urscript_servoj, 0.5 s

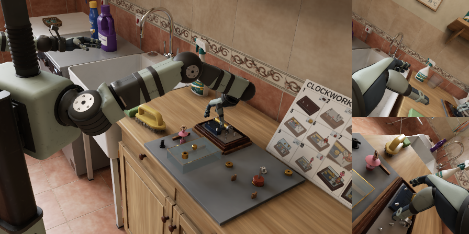R joints 120 33 -23 59 -66 -44 -48, 535 -389 90, -3 1 -100, 47 88 -1, 81, tips 13 -9 104, 20 88 105, 6 89 105, -9 34 55. L joints 142 74 28 116 -9 -7 1, 535 201 270, 19 -97 -15, -98 -19 1, 81, tips 13 10 103, 18 -89 104, 3 -89 105, -11 -90 102. Torso joints 738. Base. Camera -514 -808 761, 75 42 -51, 50 -86 3
servoj([2.0970, 0.5727, -0.4064, 1.0214, -1.1456, -0.7714, -0.8373]) # right
rq_move(0) # right
set_thumb([0.013, -0.009, 0.104]) # right
set_index([0.020, 0.088, 0.105]) # right
set_middle([0.006, 0.089, 0.105]) # right
set_ring([-0.009, 0.034, 0.055]) # right
servoj([2.4758, 1.2870, 0.4920, 2.0230, -0.1629, -0.1159, 0.0155]) # left
rq_move(0) # left
set_thumb([0.013, 0.010, 0.103]) # left
set_index([0.018, -0.089, 0.104]) # left
set_middle([0.003, -0.089, 0.105]) # left
set_ring([-0.011, -0.090, 0.102]) # left
set_torso([0.738])
set_base([0.000, 0.000, 0.0000])

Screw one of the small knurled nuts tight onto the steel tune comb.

servoj([2.3001, 0.6007, -0.7388, 1.3098, -1.1685, -0.6277, -0.9572]) # right
rq_move(116) # right
set_thumb([0.013, 0.014, 0.105]) # right
set_index([0.020, 0.066, 0.105]) # right
set_middle([0.006, 0.069, 0.105]) # right
servoj([2.4744, 1.2855, 0.4924, 2.0219, -0.1641, -0.1159, 0.0161]) # left
set_base([0.000, 0.000, -0.0002])
